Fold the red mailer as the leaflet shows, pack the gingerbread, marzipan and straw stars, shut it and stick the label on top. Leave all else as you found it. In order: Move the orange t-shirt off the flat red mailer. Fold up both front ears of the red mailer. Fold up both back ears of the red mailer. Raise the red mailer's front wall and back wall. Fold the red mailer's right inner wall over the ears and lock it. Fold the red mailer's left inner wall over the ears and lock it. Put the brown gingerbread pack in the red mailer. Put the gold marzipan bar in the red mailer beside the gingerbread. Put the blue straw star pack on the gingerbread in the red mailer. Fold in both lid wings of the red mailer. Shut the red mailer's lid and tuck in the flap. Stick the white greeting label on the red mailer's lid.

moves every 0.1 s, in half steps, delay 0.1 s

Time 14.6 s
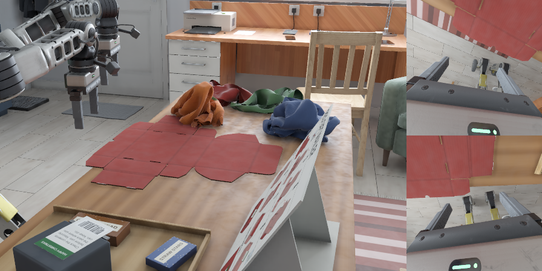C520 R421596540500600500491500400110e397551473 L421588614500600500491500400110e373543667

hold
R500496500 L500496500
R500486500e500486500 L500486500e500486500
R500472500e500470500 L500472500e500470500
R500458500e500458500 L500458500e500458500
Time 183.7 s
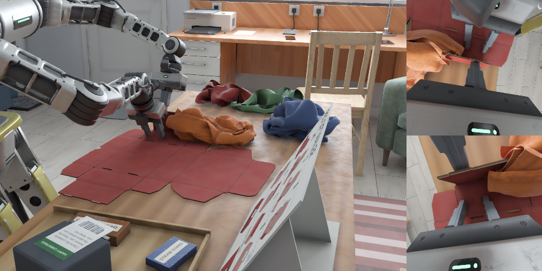C520 R457629602518588544592500461040e428574509 L462615614484590460408501539000e410543667

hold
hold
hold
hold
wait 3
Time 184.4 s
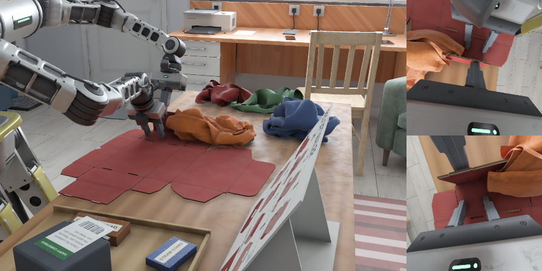C520 R457629602518588543592500461040e428574509 L462615614484590460408501539000e410543667

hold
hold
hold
R501512498
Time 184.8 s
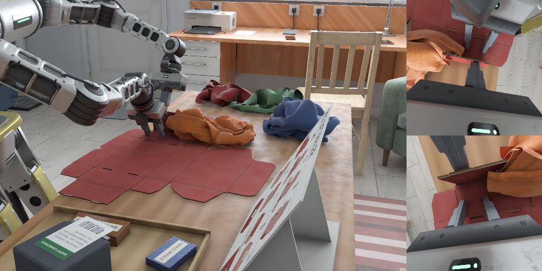C520 R457629602518588543592500461040e428574509 L462615614484590460408501539000e410543667

hold
hold
hold
hold
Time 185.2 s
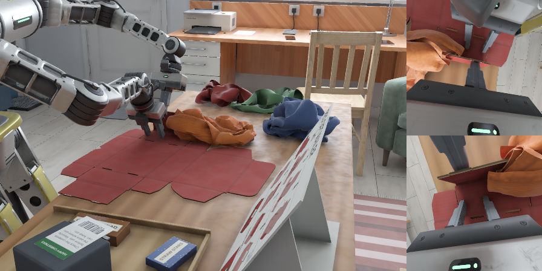C520 R457629602518588544592500461040e428574509 L462615614484590460408501539000e410543667

hold
hold
hold
hold
hold
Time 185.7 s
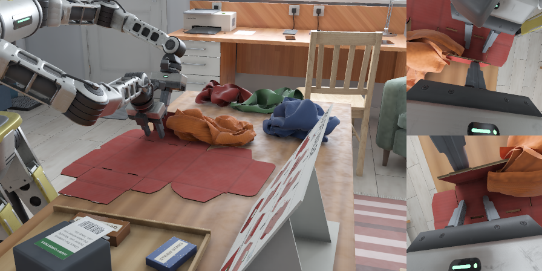C520 R457629602518588544592500461040e428574509 L462615614484590460408501539000e410543667

hold
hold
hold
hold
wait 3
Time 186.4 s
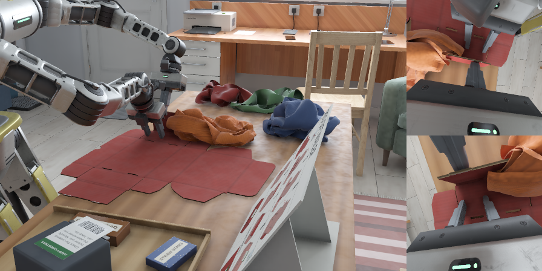C520 R457629602518588544592500461040e428574509 L462615614484590460408500539000e410543667

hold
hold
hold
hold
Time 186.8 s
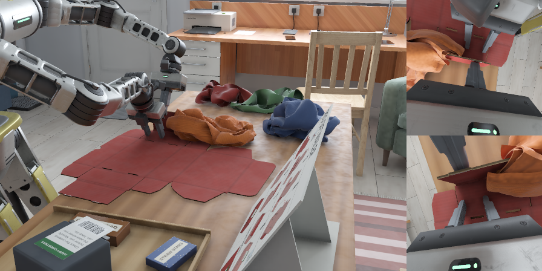C520 R457629602518588544592500461040e428574509 L462615614484590460408500539000e410543667

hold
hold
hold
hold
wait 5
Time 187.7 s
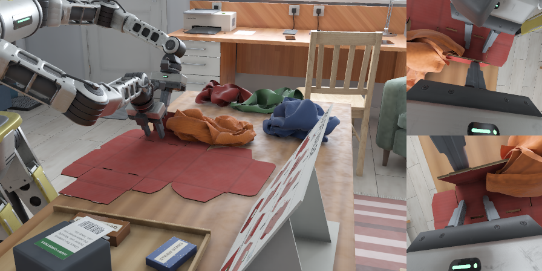C520 R457629602518588544592500461040e428574509 L462615614484590460408500539000e410543667

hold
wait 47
L508502520
L516504537
L521506548
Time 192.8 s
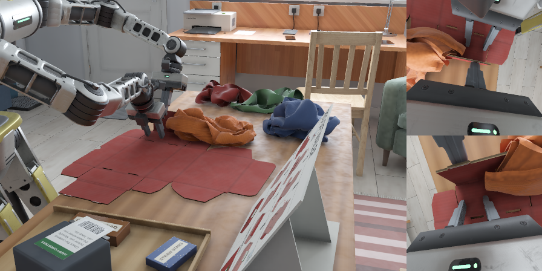C520 R457629602518588544592500461040e428574509 L463615616484590460408500539000e410543667

L520508546
L515502539499492504500e500494500
L513492528498482506500
L510486518499472509500
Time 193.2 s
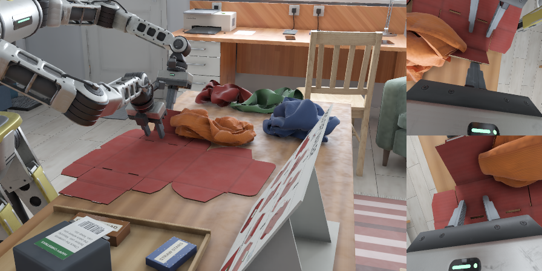C520 R457629602518588544592500461040e428574509 L467616625484590459406499535000e411543667

L506488513497468512500
L505490511497466512500
L505490511498464513500
L503490509498464513500
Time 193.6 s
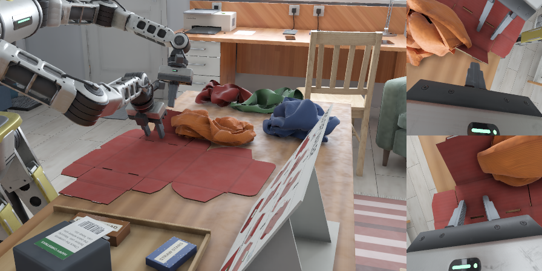C520 R457629602518588544592500461040e428574509 L468613628487588454401491512000e409542668

L502488508497466512500
L502488508497466512500
L502488508497466512500
L500488507497466512500
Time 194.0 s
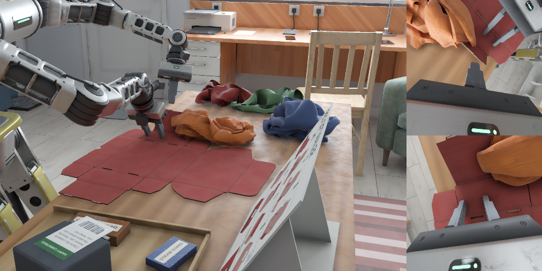C520 R457629602518588544592500461040e429574509 L468610630491586449403482486000e406541670

L498488506497466512500
L500486507497464512500e483484511
Re502496501 L499486504498466513510e485486509
L499486504498466513509
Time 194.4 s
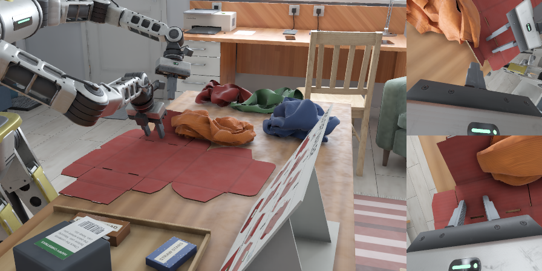C520 R457629602518588544592500461040e429575509 L468607631497584446412473462000e402540672

L496488502497466512512
L496490499497464512500
L494490494497466512506
L494494491497466512500
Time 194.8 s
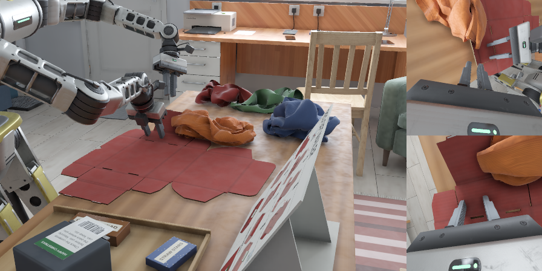C520 R457629602518588544592500461040e429574509 L467605631504583445427464442021e398538674

L495498489497466512507
L493502488497466512500
L494504487498466513507
L496506488498464513500
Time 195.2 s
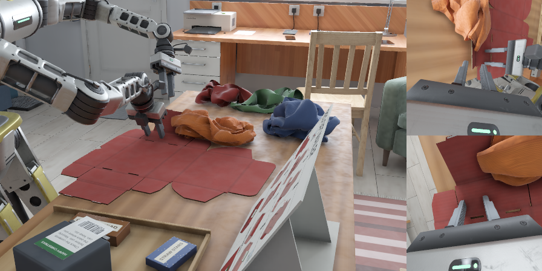C520 R457629602518588544592500461040e429574509 L465604628511583445448457426036e393538676

L498504489497468512500
L497504493497480508500
L499502497
hold
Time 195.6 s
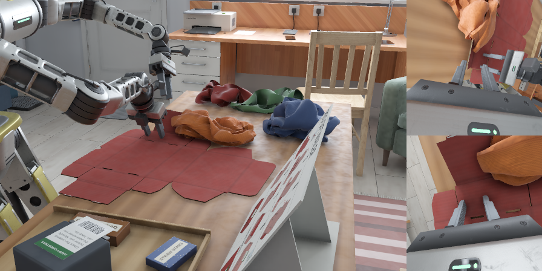C520 R457629602518588544592500461040e429574509 L465605626515583446466453419035e391537676

hold
hold
hold
hold
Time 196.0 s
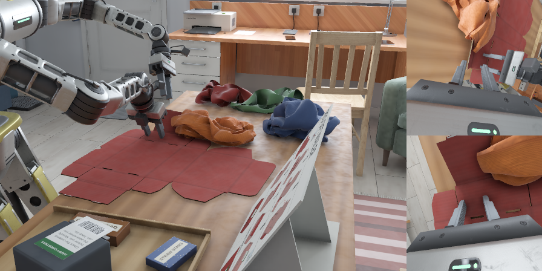C520 R457629602518588544592500461040e429574509 L465605626515583446466453419035e391537676

hold
hold
hold
hold
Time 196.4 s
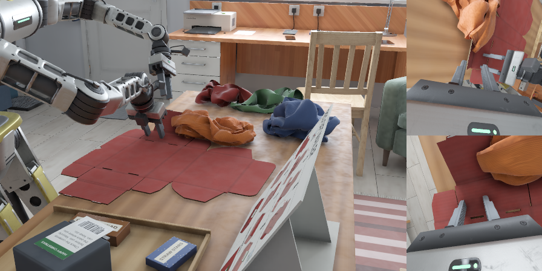C520 R457629602518588544592500461040e429574509 L465605626515583446465453419035e391537676

hold
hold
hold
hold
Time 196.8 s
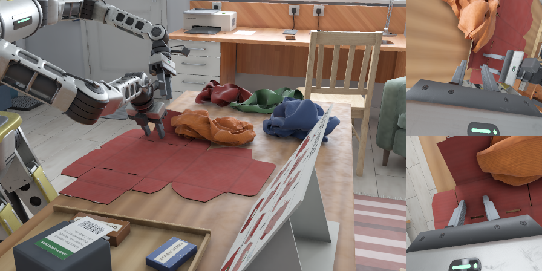C520 R457629602518588544592500461040e429574509 L465605626515583446465453419035e391537676

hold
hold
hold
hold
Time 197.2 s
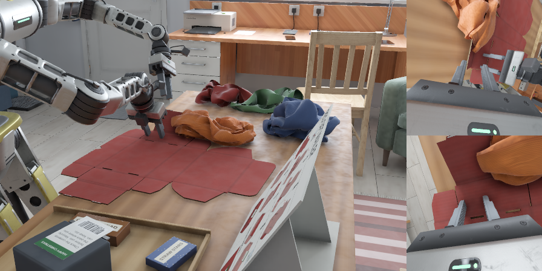C520 R457629602518588544592500461040e429574509 L465605626515583446465453419035e391537676

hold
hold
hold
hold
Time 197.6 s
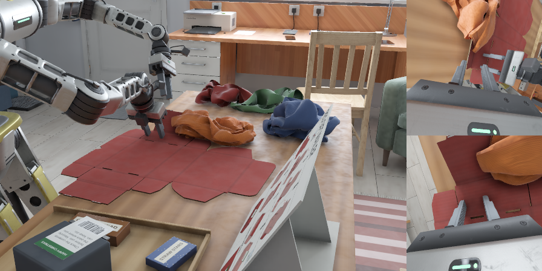C520 R457629602518588544592500461040e429574509 L465605626515583446465453419035e391537676

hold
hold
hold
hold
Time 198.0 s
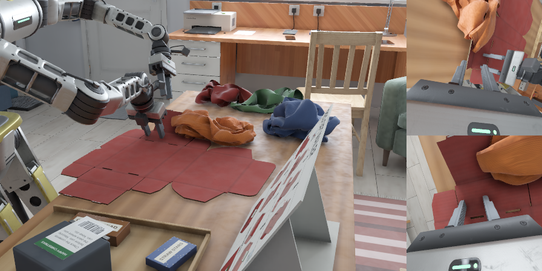C520 R457629602518588544592500461040e429574509 L465605626515583446465453419035e391537676

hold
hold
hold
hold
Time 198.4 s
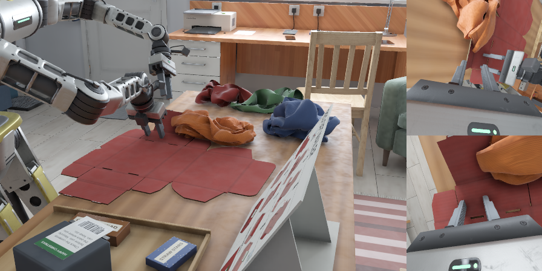C520 R457629602519588544592500461040e429574509 L465605626515583446465453419035e391537676

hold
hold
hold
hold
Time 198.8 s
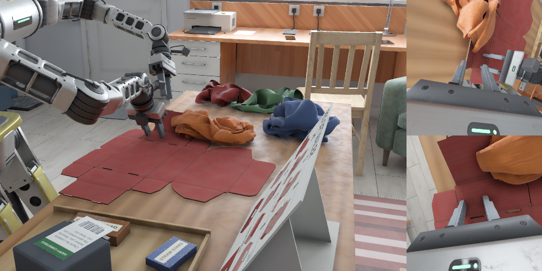C520 R457629602519588544592500461040e429574509 L465605626515583446465453419035e391537676

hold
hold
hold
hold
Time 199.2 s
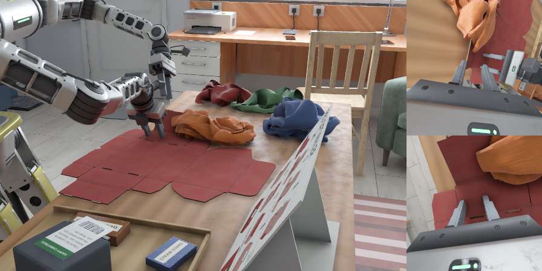C520 R457629602519588544592500461040e429574508 L465605626515583446465453419035e391537676

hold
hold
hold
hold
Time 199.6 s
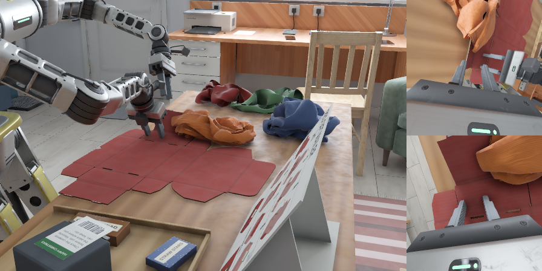C520 R457629602519588544592500461040e429574508 L465605626515583446465453419035e391537676

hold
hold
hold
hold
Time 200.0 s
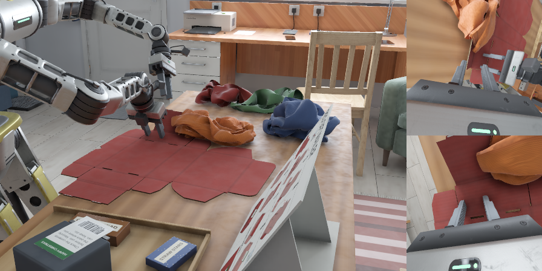C520 R457629602519588544592500461040e429574508 L465605626515583446465453419035e391537676

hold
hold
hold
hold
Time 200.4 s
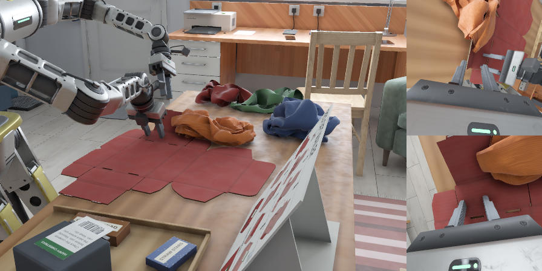C520 R457629602519588544592500461040e429574509 L465605626515583446465453419035e391537676

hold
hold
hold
R501516498 L505528496489500505495
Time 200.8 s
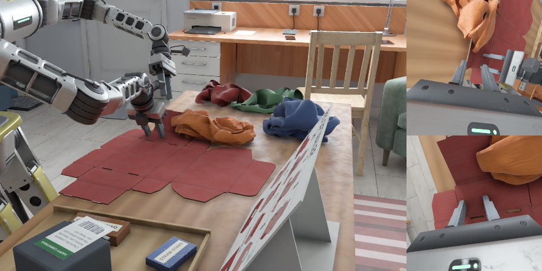C520 R457629602519588544592500461040e429574509 L465605626515583446465453419035e391537676

R501518498 L510554488480500508491
L506568473e539520485
L500566460498500499496
L495560456508500496500
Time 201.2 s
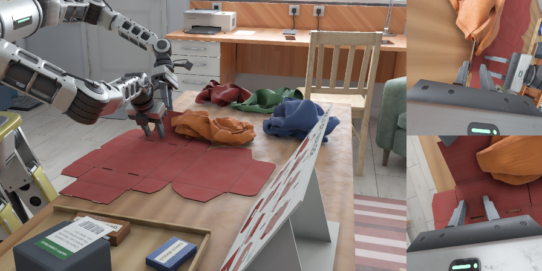C520 R457629602519588544592500461040e429574509 L466615622512578439467445423022e396541674

L494554462512498496485
L498536475515498495500
L500516486514500493500
L502504494
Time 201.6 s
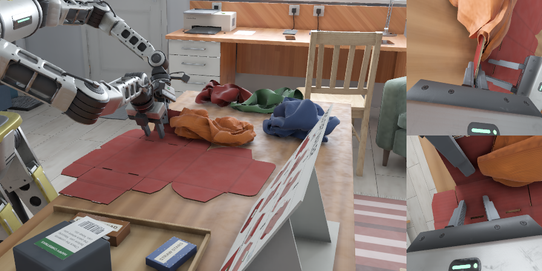C520 R457629602519588544592500461040e429574509 L465625615515583447466454418005e400543672

L502502497503500499500
hold
hold
hold
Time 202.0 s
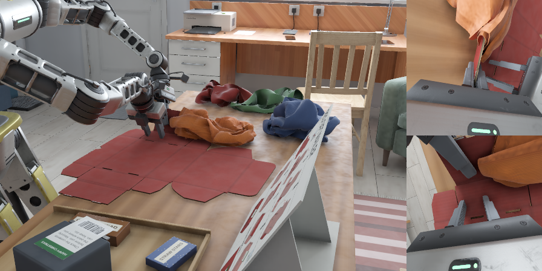C520 R457629602519588544592500461040e429574509 L465625615516584449465457417005e401542672

hold
L503500499
L508500498
L512500496
L513500494
L513500494
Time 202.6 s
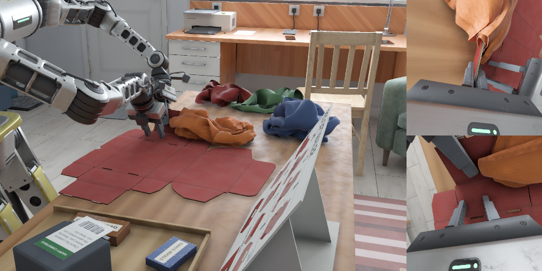C520 R457629602519588544592500461040e429574509 L466625614516584449465456417005e402543671

L513500494
L513500494
L513500494
L513500494
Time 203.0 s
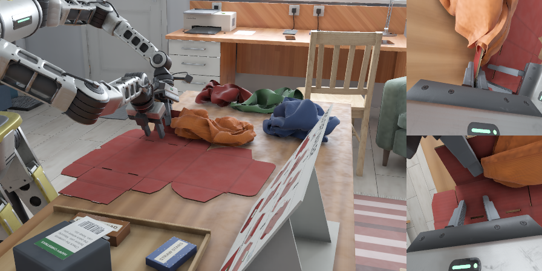C520 R457629602519588544592500461040e429574509 L468625613516584449465456417005e404543670

L513500494
L513500494
L512502493
L512502493
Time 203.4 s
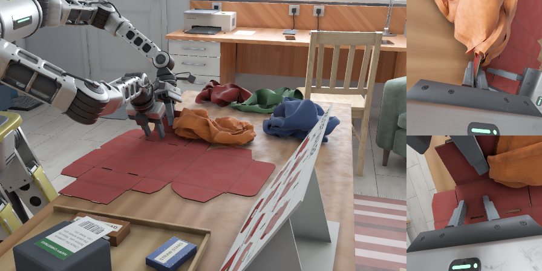C520 R457629602519588544592500461040e429574509 L471625612516584449465456417005e406544669

L512500493
L513500494
L513500494
L512502493
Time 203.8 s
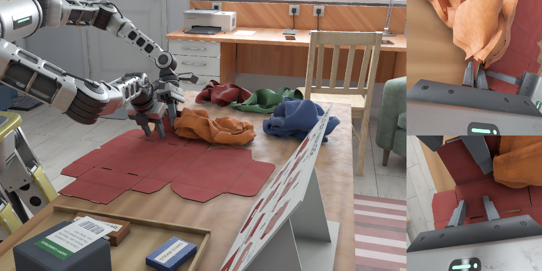C520 R457629602519588544592500461040e429574509 L473625611516584449465456417005e408544668

L512502493
L513500494e512496493
L513500494
L513500494
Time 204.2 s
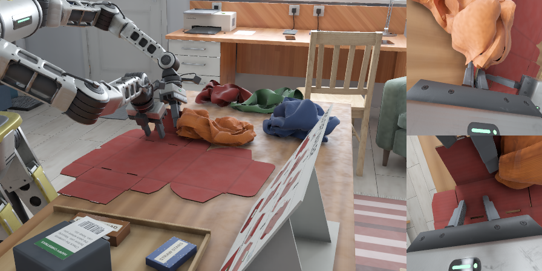C520 R457629602519588544592500461040e429574509 L475625610516584449465456417005e410544667

L512500493
L513500494
L513502494
L513502494500500500497
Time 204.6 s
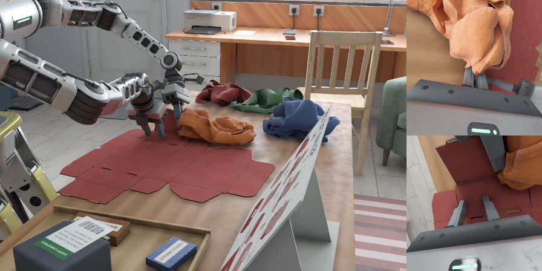C520 R457629602519588544592500461040e429574509 L478625609516584449465456417005e412544665

L512500496
R498518499 L513500494498500499505
L517500492500498500504
L516502494
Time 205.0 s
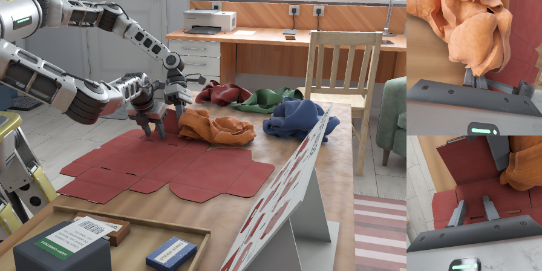C520 R458629602519588544592500461040e429574509 L479625608516584448464456418007e413545664

L512502496
L511500498
L508500498
hold
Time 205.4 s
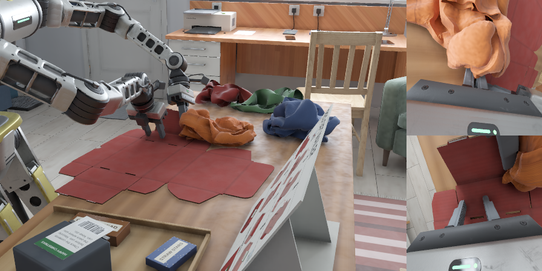C520 R458629602519588544592500461040e429574509 L481625607516585449465457417004e415545663

hold
hold
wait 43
L508502498
L511502495501502498500
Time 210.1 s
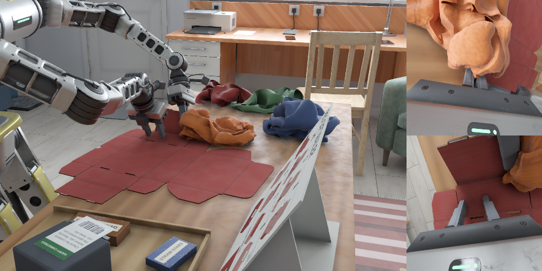C520 R458629602519588544592500460040e429574509 L482625607516585449465457417004e415545663

L513502492501504498500
L515502491501506498500
L515502491
L516502494
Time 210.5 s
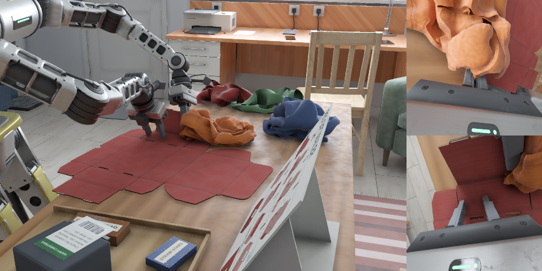C520 R458629602519588544592499460039e429574509 L483625606514585449462457418004e417546661

R494518498 L518502495
L520502494
L522502495
L524502496
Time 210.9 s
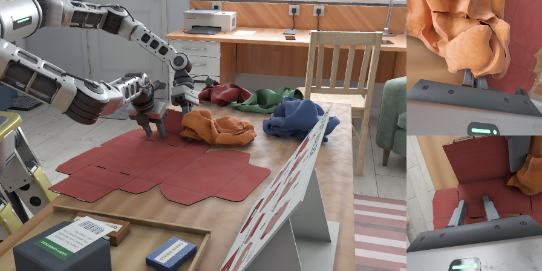C520 R458629602520588544592499460039e429574509 L484625604513585449461457419005e419547660

L524502496
L525502498
L525502498
L527502499
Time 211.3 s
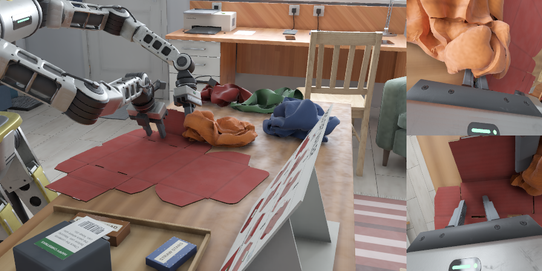C520 R458629602520588544592500460039e429574508 L486625603512585448461456419005e420547658

L527502499
R502502501500500500500 L499502502500500500500
hold
hold
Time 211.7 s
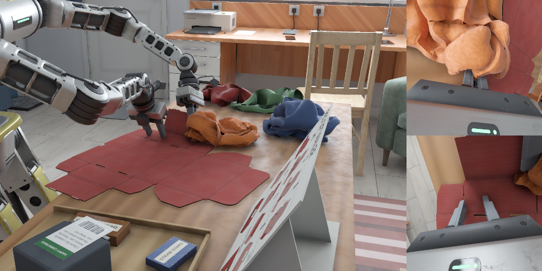C520 R458629602519587544592500460040e429574508 L488625602512584448460456420005e421548657

hold
hold
hold
hold
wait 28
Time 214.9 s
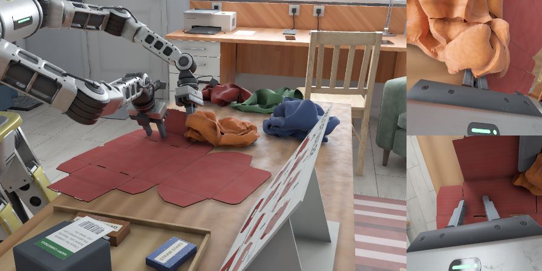C520 R458629602519588544592500460040e429574508 L487625602512584448460456420005e421548657

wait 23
R501490498 L497506501504510498508
R504480498500502500530 L496508502507520497500
R520478492500510500500 L499506502505516496500
R534484484500516500540 L499500502
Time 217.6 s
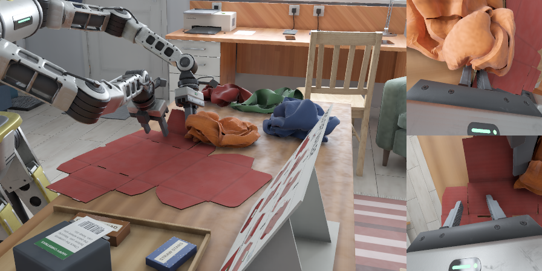C520 R459626602520588544591500459068e430573508 L486626603508586449453458422013e421548657

R542486480500520500530 L488496511500500500500
R539488480500520500500 L476494522499498502500
R524492489500514500500 L471492526
R509500497 L468490527497500501500
